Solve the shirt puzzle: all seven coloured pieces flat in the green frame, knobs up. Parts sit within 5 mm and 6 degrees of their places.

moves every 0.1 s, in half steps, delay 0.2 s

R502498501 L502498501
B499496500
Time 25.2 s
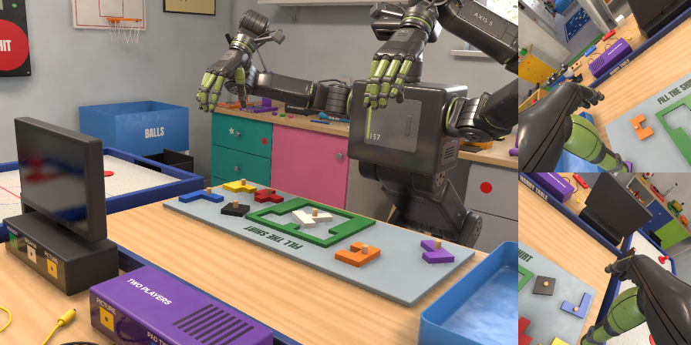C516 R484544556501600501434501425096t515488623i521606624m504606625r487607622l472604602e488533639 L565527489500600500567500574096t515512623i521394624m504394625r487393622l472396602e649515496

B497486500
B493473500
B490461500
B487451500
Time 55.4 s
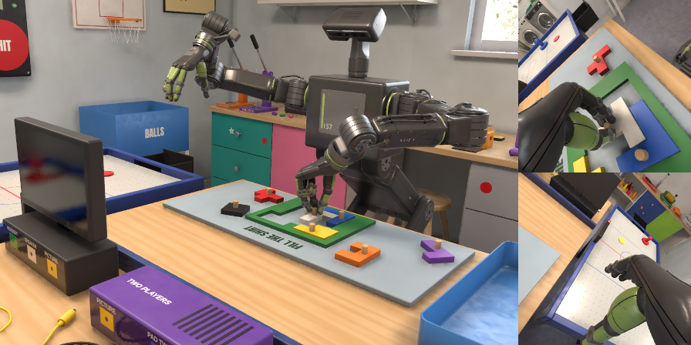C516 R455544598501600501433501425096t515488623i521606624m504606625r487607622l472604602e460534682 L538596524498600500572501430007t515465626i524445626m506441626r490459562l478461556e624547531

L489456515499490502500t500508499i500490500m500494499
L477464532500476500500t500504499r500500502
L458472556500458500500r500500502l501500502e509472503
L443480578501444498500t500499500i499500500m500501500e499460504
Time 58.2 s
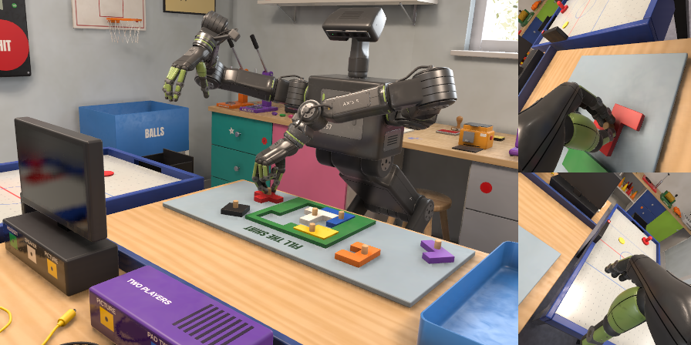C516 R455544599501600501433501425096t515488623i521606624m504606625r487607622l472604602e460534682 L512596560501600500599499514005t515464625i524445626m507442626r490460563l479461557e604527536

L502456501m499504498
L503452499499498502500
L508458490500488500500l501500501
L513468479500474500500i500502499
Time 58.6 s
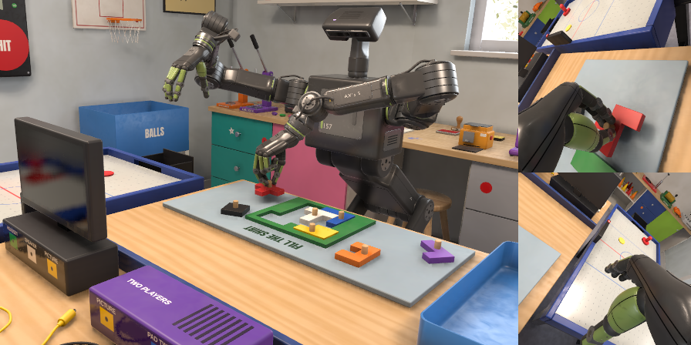C516 R455544599501600501433501425096t515488623i521606624m504606625r487607622l472604602e460534682 L512590560500600499599500514005t515464625i524446626m506443626r490459561l478460555e605523537

L523478461498458499500t500495499e514474509
L535484446496444499500
L539490439495438496500
L540494437495436496500
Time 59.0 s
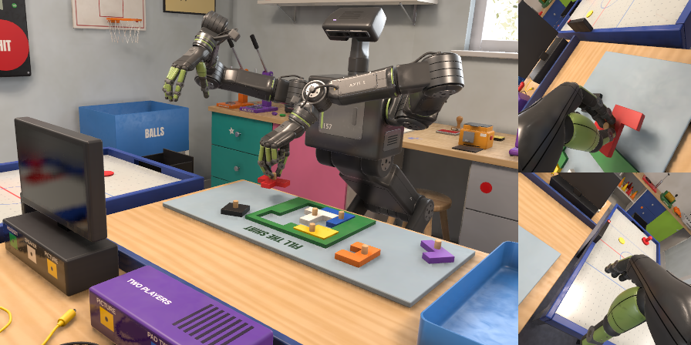C516 R455544599501600501433501425096t515488623i521606624m504606625r487607622l472604602e460534682 L514584556501600499595500531005t515464625i524446626m506443626r490459562l479460556e608519538

L537496439494436498500e498484508
L537496439492436499500e493484508
L536496440492438499500e489488507
L537498439494438498500e485492506
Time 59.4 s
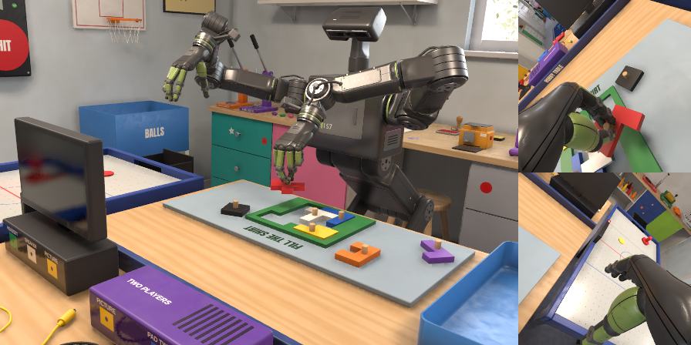C516 R455544598501600501433501425096t515488623i521606624m504606625r487607622l472604602e460534682 L523583540503600496566501575005t515464625i524446625m506443626r490459562l479460556e610515540

L537498439494438500500e481494506
L537498439492436499500
L537502439492438499500
L536508440491440501500
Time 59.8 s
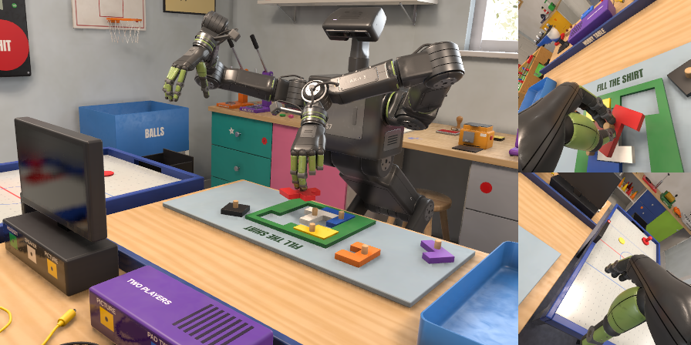C516 R455544598501600501433501425096t515488623i521606624m504606625r487607622l472604602e460534682 L531583527505600494525505597005t515464625i524446625m506443626r490459562l479460556e608513541

L529514457493452502500
L519520473496466501500
L511528487498482499500
L503532497
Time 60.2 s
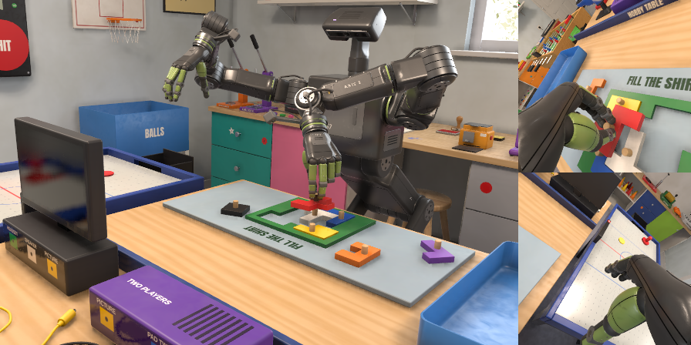C516 R455544598501600501433501425096t515488623i521606624m504606625r487607622l472604602e460534682 L537584516507599492488509599005t515464625i524446625m506443626r490459562l479460556e604515541

L502520501498500499500
hold
hold
L501498503500502500500
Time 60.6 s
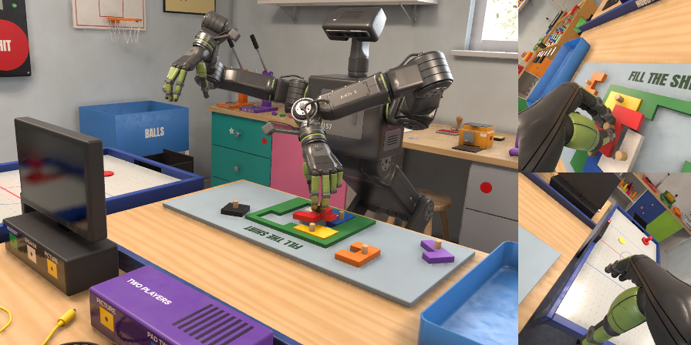C516 R455544598501600501433501425096t515488623i521606624m504606625r487607622l472604602e460534682 L538590514508599491480511597005t515464625i524446625m506443626r490459562l479460556e601519540

L501500503497506497500
L501502503495510496500
L501502503497508497500
L502502501
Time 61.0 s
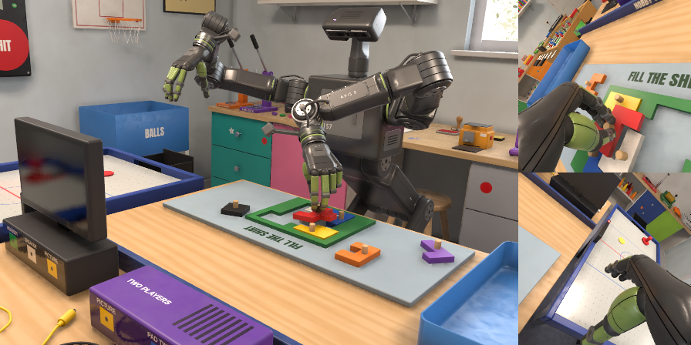C516 R455544599501600501433501425096t515488623i521606624m504606625r487607622l472604602e460534682 L538591514509599490482512598005t515464625i524446625m506443626r490459562l479460556e601519540

L502504501
L502508501
L499508502
L496504505
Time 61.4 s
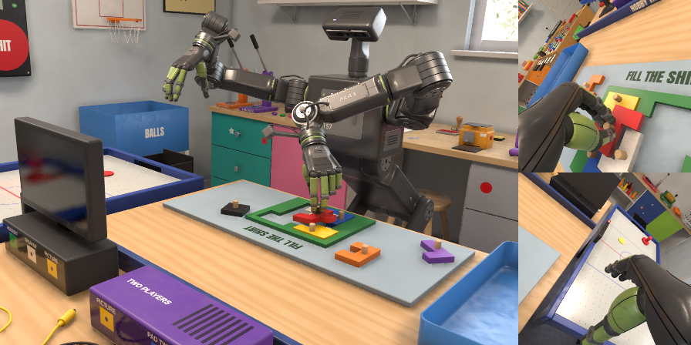C516 R455544599501600501433501425096t515488623i521606624m504606625r487607622l472604602e460534682 L538592514510599488486513598005t515464625i524446625m506443626r490459562l479460556e601519540

L496500505501500503500
L501502503506500508500
L505506497511500512500
L508508496509500511500
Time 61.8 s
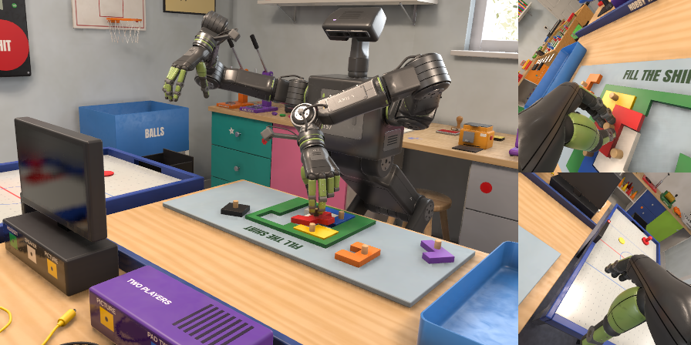C516 R455544599501600501433501425096t515488623i521606624m504606625r487607622l472604602e460534682 L537593515509599489485512598005t515464625i524446625m506443626r490459562l479460556e600520539

L508508496508500509500
L507506498504500506500
L504504499
L502502501
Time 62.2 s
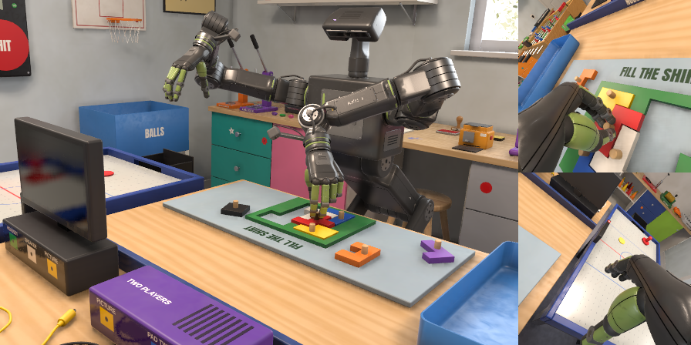C516 R455544598501600501433501425096t515488623i521606624m504606625r487607622l472604602e460534682 L538595514501600496485505599005t515464625i524446625m506443626r490459562l479460556e605522538

hold
hold
Lt501496499m500503499
L502496501t500499500i500501500m500501500
Lt500501500i500499500m500499500
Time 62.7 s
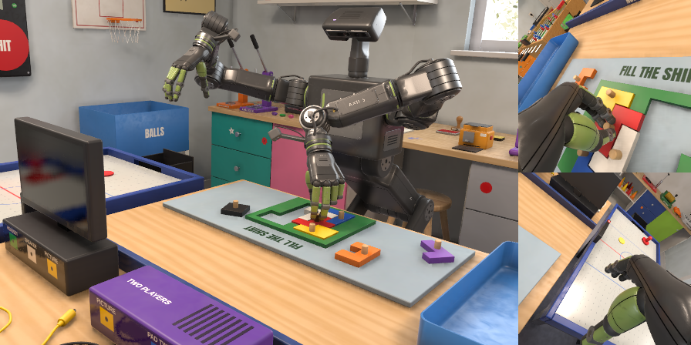C516 R455544598501600501433501425096t515488623i521606624m504606625r487607622l472604602e460534682 L538596514501600496485504599005t515464625i524446625m506443626r490459562l479460556e606522537

L502492501t500503500i500497500m500497500
L502476501t500505500i500494500m500495500
L504458499t500510499i500488500m500490499r500500502l500500501
L520456492t500507499m500493499r500501503l500501502
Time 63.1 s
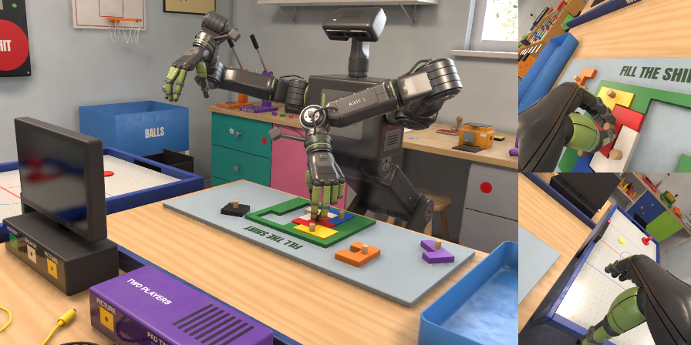C516 R455544598501600501433501425096t515488623i521606624m504606625r487607622l472604602e460534682 L538596514501600496485504599008t515466625i524445625m506441626r490459562l479460556e606522537

L540464480502498501500t500503499m500497499r500501503l500501503
L572474460502496501500
L602482445502494501500r500500502e602522491
L617488439502494501500e613530497
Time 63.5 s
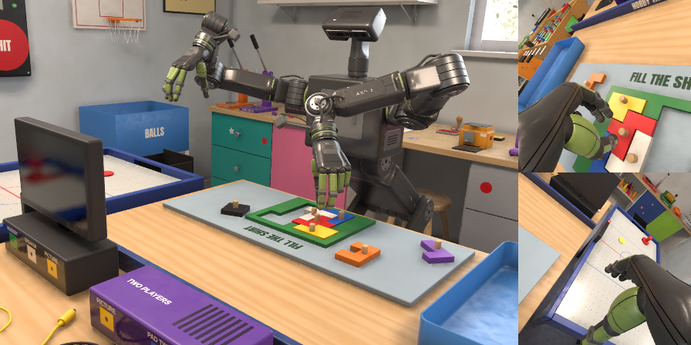C516 R455544599501600501433501425096t515488623i521606624m504606625r487607622l472604602e460534682 L542588512501600496484504599026t515474624i524434625m506433625r490459564l479461558e612519538

L617494439502494501500e611540503
L615496439502494501500e602548508
L615500439502492501500e594542516
L614504441502492501500e585534524
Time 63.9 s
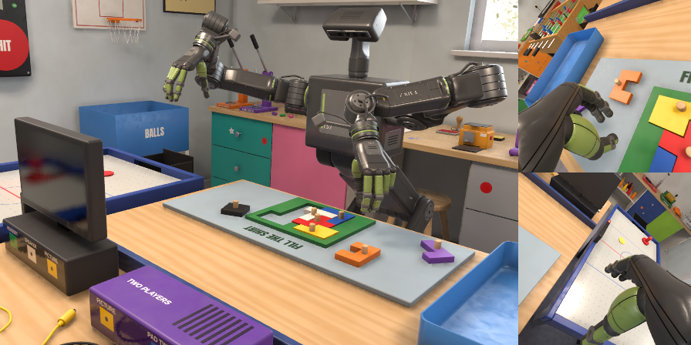C516 R455544598501600501433501425096t515488623i521606624m504606625r487607622l472604602e460534682 L565585499500600498480502598025t515473624i524433625m506433625r490459566l479461559e635525537

L607508443502494501500
L584518456
L554522471501496498500e530532510
L525514489
